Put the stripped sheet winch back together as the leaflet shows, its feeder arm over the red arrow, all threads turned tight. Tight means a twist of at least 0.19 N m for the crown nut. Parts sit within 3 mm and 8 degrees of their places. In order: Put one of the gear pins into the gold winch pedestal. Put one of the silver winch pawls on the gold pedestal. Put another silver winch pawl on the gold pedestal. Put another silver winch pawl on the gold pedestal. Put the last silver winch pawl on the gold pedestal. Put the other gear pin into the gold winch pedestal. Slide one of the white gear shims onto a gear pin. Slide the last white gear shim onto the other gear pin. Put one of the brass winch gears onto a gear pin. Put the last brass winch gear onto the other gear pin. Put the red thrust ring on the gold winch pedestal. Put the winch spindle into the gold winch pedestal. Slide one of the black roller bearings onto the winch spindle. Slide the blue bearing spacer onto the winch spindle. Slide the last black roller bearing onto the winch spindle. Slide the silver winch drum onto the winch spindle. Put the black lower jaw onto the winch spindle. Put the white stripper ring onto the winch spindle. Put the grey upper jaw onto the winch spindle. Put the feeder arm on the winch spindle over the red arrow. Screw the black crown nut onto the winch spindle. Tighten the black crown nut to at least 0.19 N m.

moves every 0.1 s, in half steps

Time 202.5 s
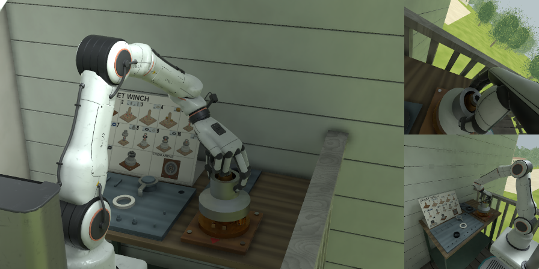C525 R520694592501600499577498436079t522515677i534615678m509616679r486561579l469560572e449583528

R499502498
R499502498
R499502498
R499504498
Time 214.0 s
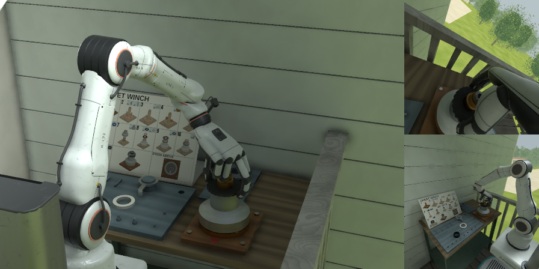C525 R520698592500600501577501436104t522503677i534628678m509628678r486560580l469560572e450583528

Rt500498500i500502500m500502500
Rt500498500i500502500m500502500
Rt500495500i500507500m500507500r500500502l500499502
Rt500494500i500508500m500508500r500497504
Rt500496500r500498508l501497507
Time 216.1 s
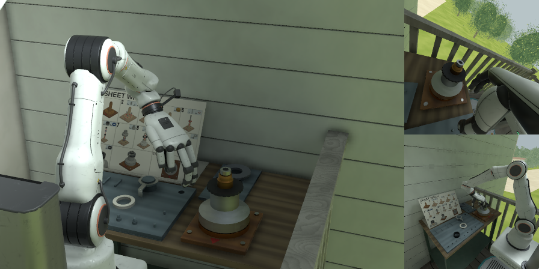C525 R482693599506600497558494419090t521510677i534621678m509620678r486557594l470555585e440584533

R428528529500490504500t500505500i500495500m500496500
R428528531500488504500t500505500i500495500m500495500
R428530531500488504500t500505500i500495500m500496500
R428530529501488506500t500505500i500495500m500495500
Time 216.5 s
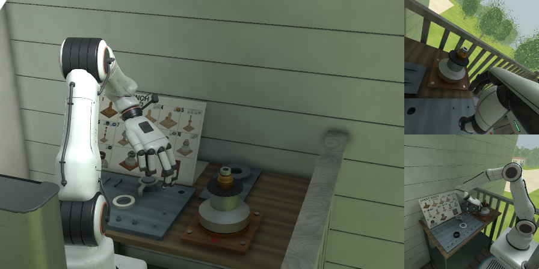C525 R467700606505600496565494424078t521516677i534615678m508615678r486557594l470555585e436587539

R428530529503488505500t500504500i500495500m500496500
R429530528502488504500t500504500i500495500m500495500
R432530529502488504500t500504500i500495500m501495500
R431532528503488505500t500504500i500496500m501496500
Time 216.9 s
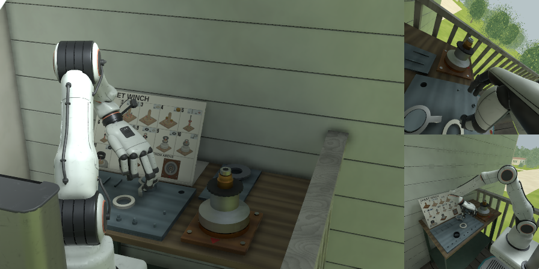C525 R451707612503600497571496430066t521521677i533608678m509608678r486557594l470555585e430590545

R429534528504488505500t500504500
R431538528504488505500t500504500m500499500
R442540523504488505500t500502500i500498500m500498500l501500499
R461536516504492503500t500507499i500495499m499495499r500500497l501500497
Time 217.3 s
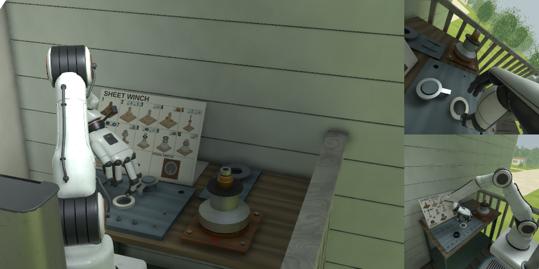C525 R437715618502600498577498436060t521525677i533606678m509606678r486557594l470555584e424595551

R479522507504496503500t500501500i500499500m500499500r500501500l501500500
Ri500502500m500502500r500500501l500500501
Rt500498501
hold
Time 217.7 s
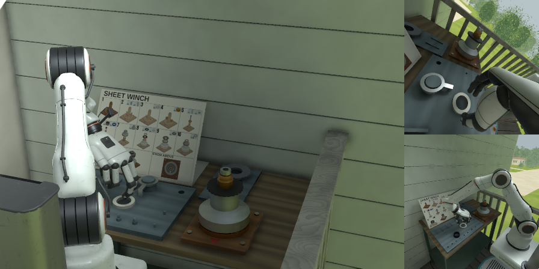C525 R435717619501600499578499437059t521526677i533606678m509607678r486557594l470555585e423596552

hold
hold
R504498498
hold
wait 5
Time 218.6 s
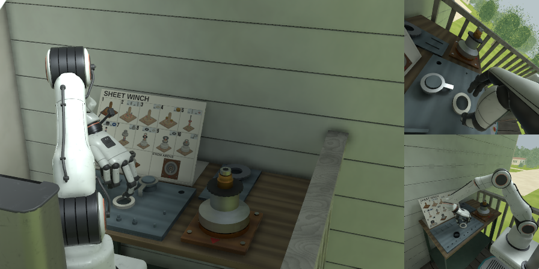C525 R436717619501600500578499437059t521526677i534607678m509607678r486557594l470555585e423596552

R514514496
R522528496
R522538496
R514536496501500502500t500504499i500498500m500498500
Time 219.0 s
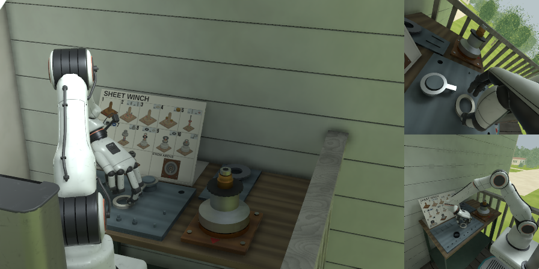C525 R439724619500600499578499437059t521526677i534607678m509607678r486557594l470555585e424597554

R506522495t500507499i500495500m500496500
R503506496t500506500m500496500
Ri500495500m500496500
Rt500503500i500495500m500496500
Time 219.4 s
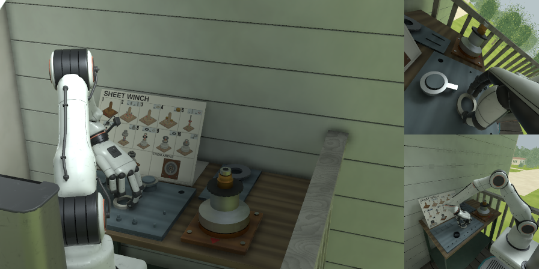C525 R440725619500600500578500437051t521530677i534601678m509603678r486557594l470555585e424598555

Rt500505500i500495500m500495500
Ri500495500m500495500
Rt500501500i500495500m499500500
Ri500495500
Ri500494500
Rt500503500i500499500m501499500
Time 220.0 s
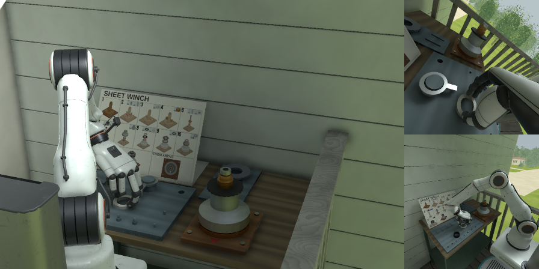C525 R440725618500600500577500437047t521530677i534595679m508602678r486557594l470555585e424598555

Rt501508499i499497499m501497499r500500499l501500499
Rt501513497i499495498m500495498r500500496l501500496
Rt501515497i499493498m500494498
Rr500500496l501501496
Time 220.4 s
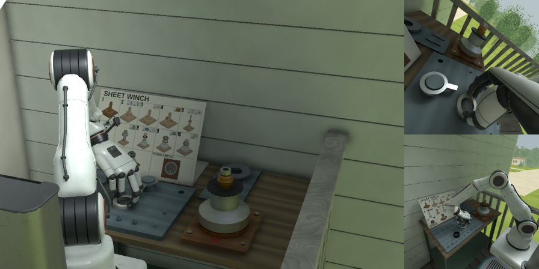C525 R440725619500600500578500437047t521531677i534596678m509602678r486557590l470556581e424598555

Rr500500496l501501496
Rr500500496
Rr500501496l500501497
R499500498r500501496l500501497
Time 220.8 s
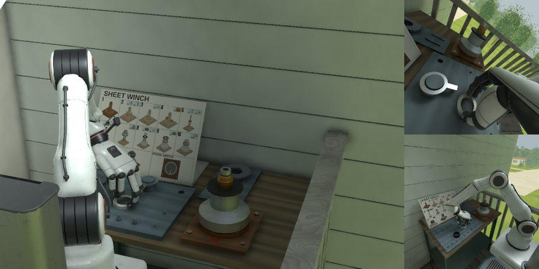C525 R440725619500600500577500437047t521531677i534596678m509602678r486557585l470557577e424598555

R501486497
R505466496500502500500r499501497l500501497
R519448489498506501500
R535438481498510501500r500502498l500501498
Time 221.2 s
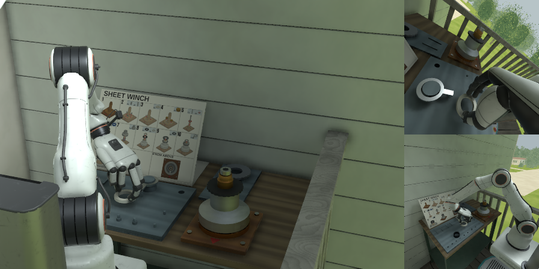C525 R442718617500600499576499435047t520531677i534596678m509602678r486558581l469558573e426596552

R563432475500516500500
R586424471500520500500r500502498l500501499
R598424468498522501500
R604426467497522499500
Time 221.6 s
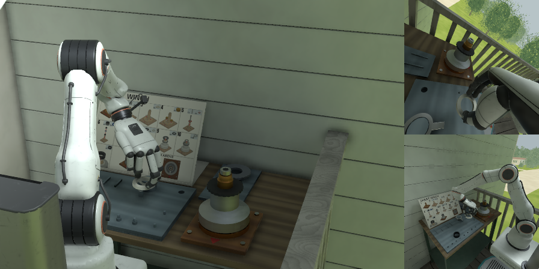C525 R460702612499600500565500424046t520531677i534596678m509602678r486560580l469560572e433589543

R607428465499522498500
R607430465499520498500
R606430466498518496500
R607432465498516496500
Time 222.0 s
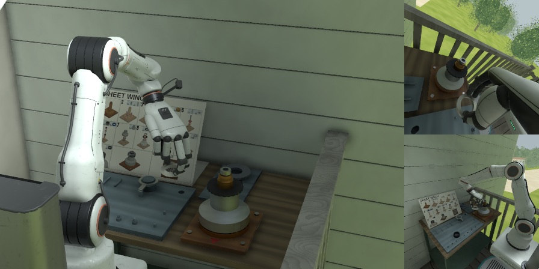C525 R483687605499600500554501416046t520531677i534596678m509602678r486560580l469560572e441586536

R607436464499514498500
R608440461501514497500
R609450458500516496500
R609462454498518496500
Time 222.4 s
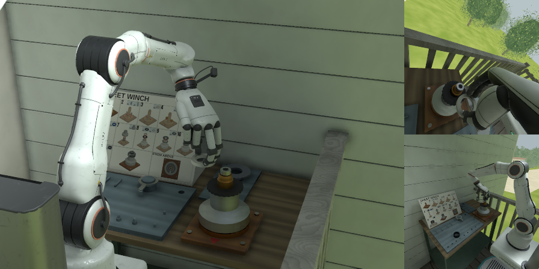C525 R507675597499600501544501410046t520531677i534596678m509602678r486560580l469560572e448585532

R593488459496516497500
R576508465496514497500
R544524480499510498500
R515534491
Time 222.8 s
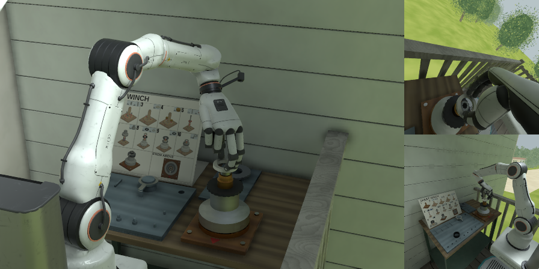C525 R520677591499600500536501407046t520531677i534596678m509602678r486560580l469560572e454587533

R503544496
R499544498
R499528498
hold
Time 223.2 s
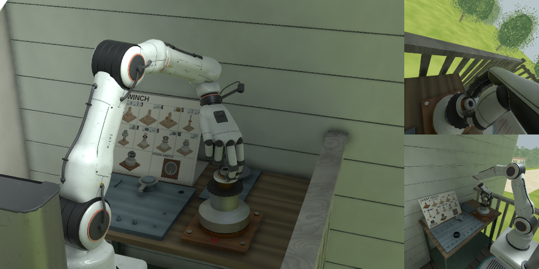C525 R521685591500600500536500407046t520531677i534596678m509602678r486560580l469560572e455588535

hold
hold
hold
R497498499
hold
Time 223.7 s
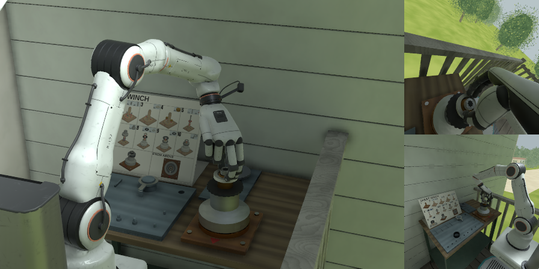C525 R520685591500600500536500407046t520531677i534596678m509602678r486560580l469560572e455588535

hold
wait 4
R498506496
R496512497501500497500
R496518497
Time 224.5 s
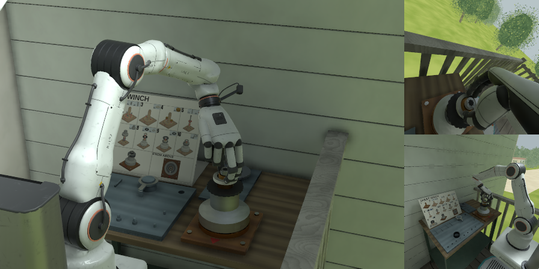C525 R520687591501600500536500407046t520531677i534596678m509602678r486560580l469560572e455588535

R497518499501500497500
R499518498
R499514498
hold
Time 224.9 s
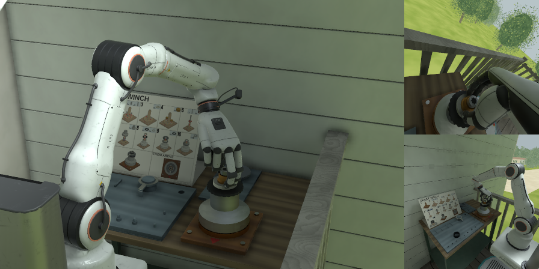C525 R520690591502600500536500407046t520531677i534596678m509602678r486560580l469560572e455588536

hold
hold
Rt502513498i499494499m500494499r499501501l501499501
Rt501506499i499501500m500498500r500499505l501499502
Rt501498500i500507500m500503500r500497512l501498506
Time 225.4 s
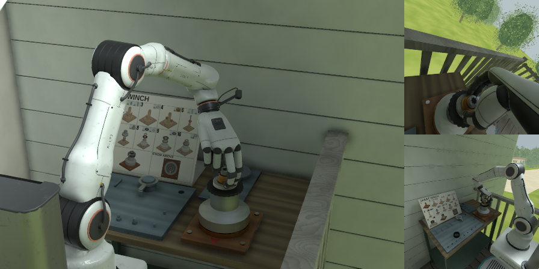C525 R520691591502600500536500407047t521531677i534597678m509602678r486559583l469558574e455588536

Rt501495500i500510500m500504500r500499508l501498507
Rm500504500r500499503
Rr500500503
Rr500499504l500500502
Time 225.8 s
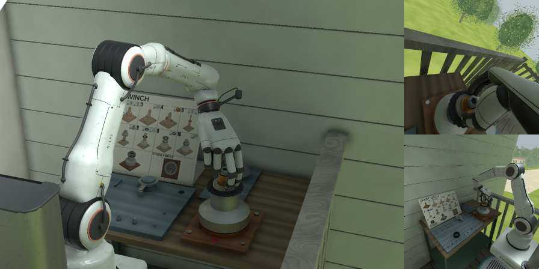C525 R520691591502600500536500407058t521527677i534606678m509606678r486558591l470557580e455588536

Rr500500503l500500502
Rr500500502l500500502
Rl500500502
R499494498
R499478498l501499501
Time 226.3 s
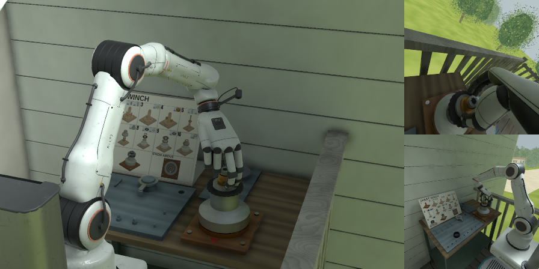C525 R520690591502600500536500407059t521526677i534606678m509606678r486558594l469557583e455588536

R502462499501498502500t500498500i500502500m500502500l501499501
R508462503499486507500
R516478506496470515500m500502500
R524490518497454526500t500496500i500504500m500504500
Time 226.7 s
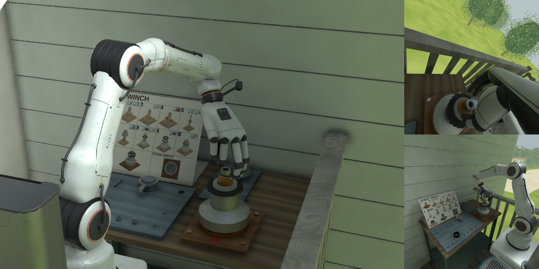C525 R522683593493600498550502413063t521525677i534608678m509609678r486557594l470556584e455587534

R527498529495442533500t500498500i500502500m500502500
R529506539500432538500t500495500i500505500m500505500
R525514550503426540500t500498500i500501500m500501500
R523518555508424540500t500494500i500506500m500506500
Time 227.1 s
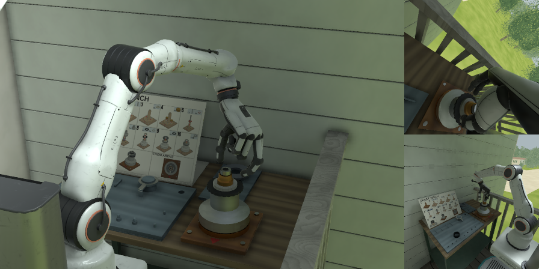C525 R526685602467593487583522448071t521520677i534613678m509613678r486557594l470556584e461591538

R518522562511424539500t500498500i500502500m500501500
R516526568515420537500t500494500i500506500m500506500
R513528571519418535500t500498500i500502500m500502500
R511530570522418529500t500493500i500506500m500507500
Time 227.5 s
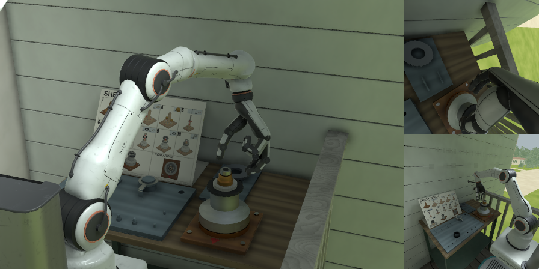C525 R528690614454584471588547497081t521515677i534618678m509618678r486557594l470556584e469599545

R507530572525416526500t500498500i500502500m500502500
R503528573527416520500t500493500i500506500m500506500
R503528573529416515500t500497500i500503500m500503500
R502528570532418512500t500492500i500508500m500508500
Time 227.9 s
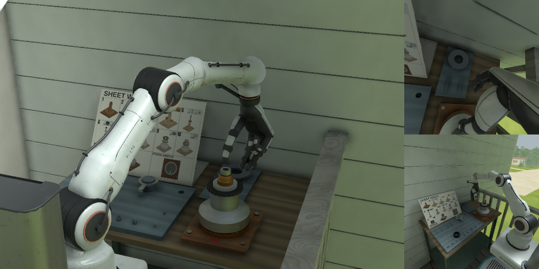C525 R530697631466583456555556563093t521509677i534624678m509624678r486557594l470556584e476609552

R502528570535418508500t500497500i500503500m500503500
R503528567535422504500t500493500i500507500m500507500
R502528565536426501500t500496500i500503500m500503500
R502530565539426498500t500493500i500507500m500507500
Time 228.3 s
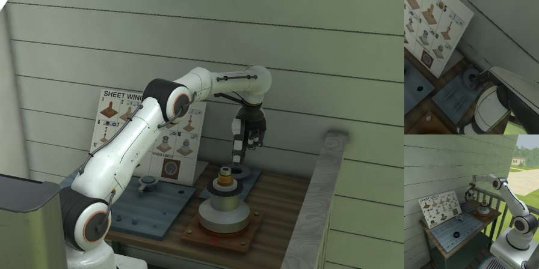C525 R532704646489592463504538592107t521502677i534631679m509631678r486557594l470556584e480618557

R504530565540428495500t500496500i500504500m500504500
R504530560539434493500t500494500i500506500m500506500
R503534558540438490500
R504536556541444488500
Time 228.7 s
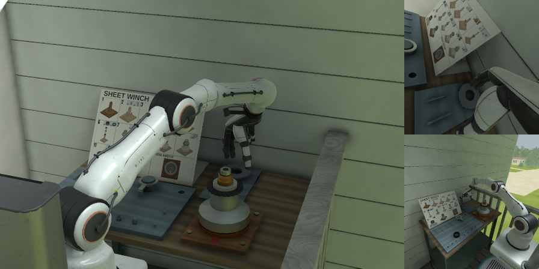C525 R534712661508599489458514590121t521495677i534638679m509637678r486557594l470556584e484627560

R503540554540446486500
R502542543533458489500
R503538530523474492500
R501522513514488496500
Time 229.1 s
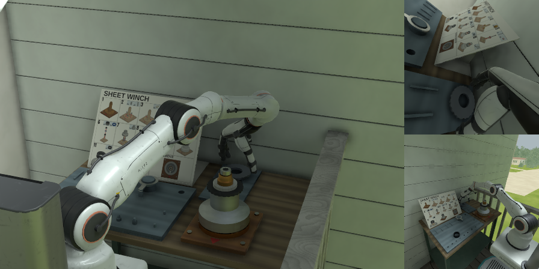C525 R535720670515598512435501576122t521495677i534638679m509638678r486557594l470556584e487635562

hold
hold
R497498499
hold
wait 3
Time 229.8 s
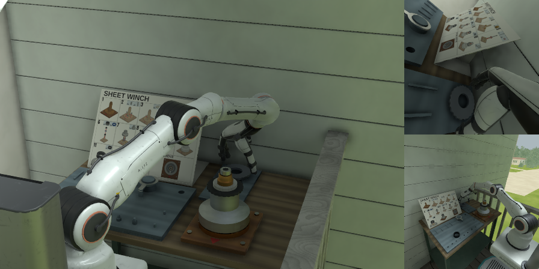C525 R535721671515598513435500576122t521495677i534638679m509638678r486557594l470556584e487635562

R490514502
R481530507
R484540508
R492536506t501501500i500499500m500498500
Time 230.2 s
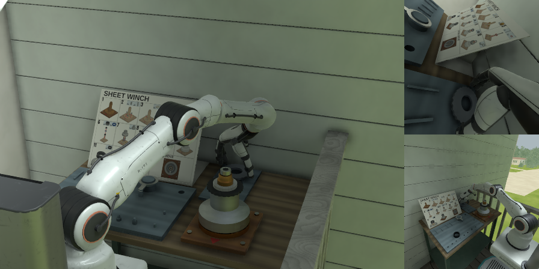C525 R532726672515598513435500576122t521495677i534638679m509638678r486557594l470556584e486636563

R497522504t501503500i500497500m500496500
R498506501t500503500m500496500
Rt500503500i500497500m500496500
Rt500503500i500497500m500496500
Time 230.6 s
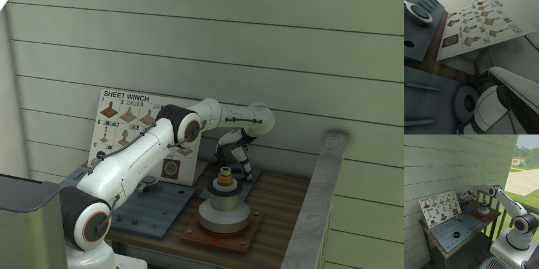C525 R532729673515598513435500576113t521499677i534634679m509632678r486557594l470556584e487638563

Rt500503500m500496500
Rt500503500i500497500m500495500
Rt500503500i500497500m500495500
Rt500503500i500496500m500500499
Rt500498500
Ri500496500m500501500
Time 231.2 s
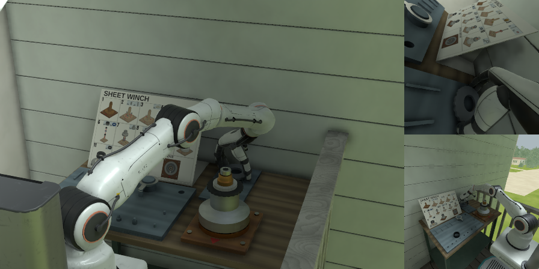C525 R532729673515598513435499576108t522501677i534632678m509629677r486557594l470556584e487638563

Ri500495500
Rt500499500
Rt500499500i499494500
hold
Rt500499500i500494500
Ri500494501
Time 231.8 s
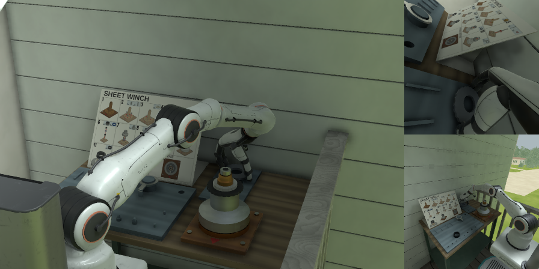C525 R532729673515598514435499576108t521499677i533627678m509629678r486557594l470556584e487638563

Rt500499500i500494501
Ri500494500
Rt500499500i500496500
Rt500505501i500499500m500498500r500500499
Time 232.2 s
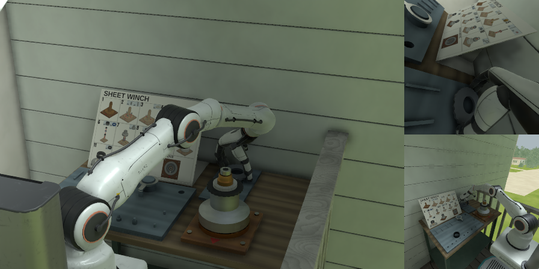C525 R532729673515598514435499576108t521497677i533624678m509629678r486557594l470556584e487638563

R498494496t501513501i500497500m500494499r500500496l500500497
R498478496t501520501i500493500m500491499l501500496
R498458490499498498500i499491500r500500496l501501496
R495444476497496499500t500517500i499487500m499491499r500500496l501501496
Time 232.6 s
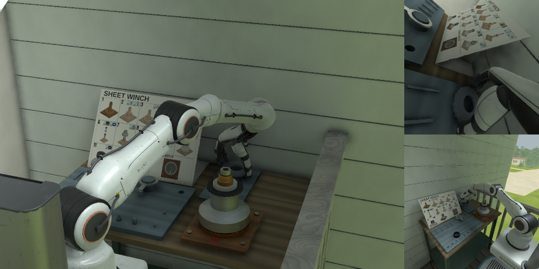C525 R532725672515598513434500576102t522502677i534625678m509626678r486557590l470556580e486635562

R494434454498494501500r500500496
R489424430498492501500r500501496l500501497
R487414411498490501500m500492500r500501496l500501497
R483414402498492501500
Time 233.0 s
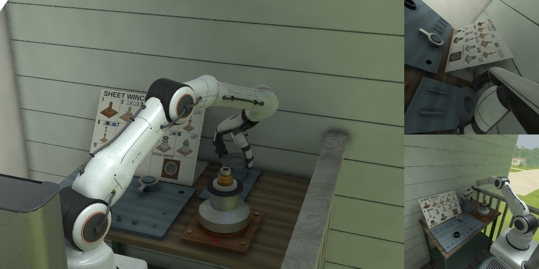C525 R530708656515598515430500571102t521501677i534624678m509625678r486558584l470558576e483617553

R481418398498494501500t501519501m500493500r499501496l500501497
R481418397496496502500
R481422397
R480424395r500502498l500501499
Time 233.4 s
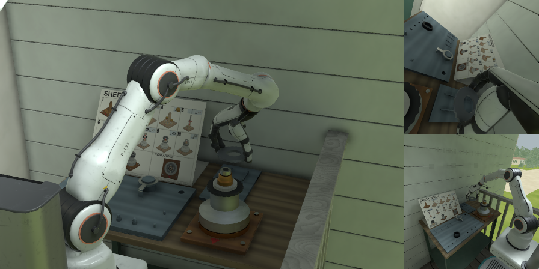C525 R526691634515598515428500570102t521501677i534624678m509625678r486559581l469559573e475597537

R479428393497502504500
R478432391496504502500
R476440387496506502500
R475460388497506504500
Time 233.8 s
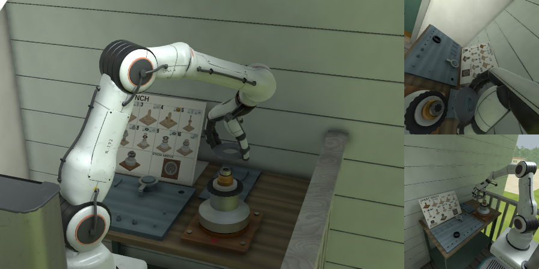C525 R522677611516597516431500572102t521501677i534624678m509625678r486560580l469560572e463585521

R476482392497508504500
R481504407495508504500
R484520432495506504500
R492532464496504502500
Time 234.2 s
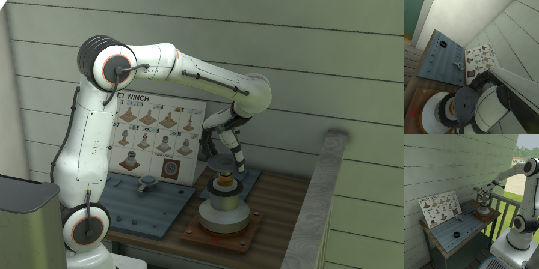C525 R518679593515598515435499576102t521501677i534624678m509625678r486560580l469560572e453580510

R498540486
R499544498
R499540498
R499520498
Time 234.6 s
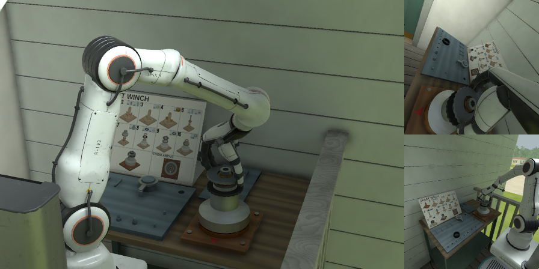C525 R518688593515598513435499576102t521501677i534624678m509625678r486560580l469560572e455580511

hold
hold
hold
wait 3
R497506499
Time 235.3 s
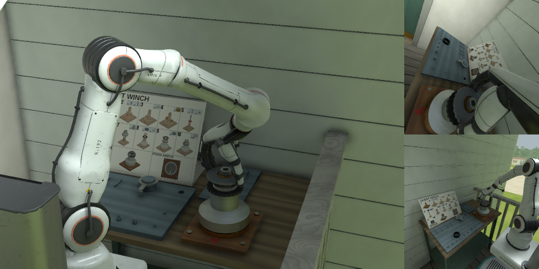C525 R518688592515598513435499576102t521501677i534624678m509625678r486560580l469560572e456580511

R499512498502500499500
R499514498
R499512498502500499500
R499512498502500499500
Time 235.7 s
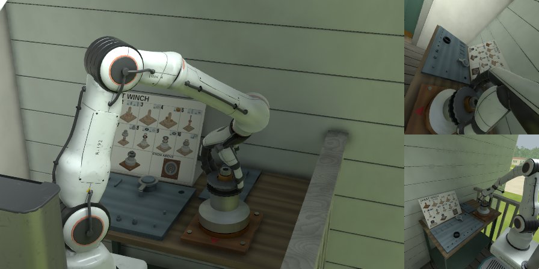C525 R518691592515598515435499576102t521501677i534624678m509625678r486560580l469560572e456581512

R499512498
R499506498
hold
hold
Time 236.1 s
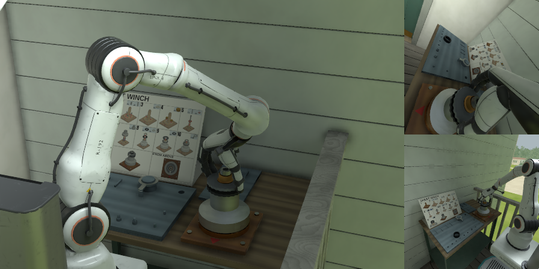C525 R518693592515598515435499576102t521501677i534624678m509625678r486560580l469560572e457581512

R497500499t500514501i499491500m501495499
R497502499t500505501i500497500m500498500
Rt500499500i500501500m500501500
Rt500499500i500502500
Rt500499500i500502500m500502500
Rt500498500i500502500m500503500
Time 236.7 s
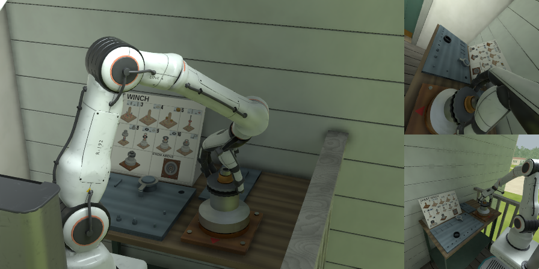C525 R518693592515598515435499576106t521498677i534626678m509626678r486560580l469560572e457581512

Rt500495500i500507500m500508500r500499502l500499502
Rt500493500i500512500m500511500r500496504l500500504
Rt501497500r500498508l501497507
Rt501501500r500499506l502496506
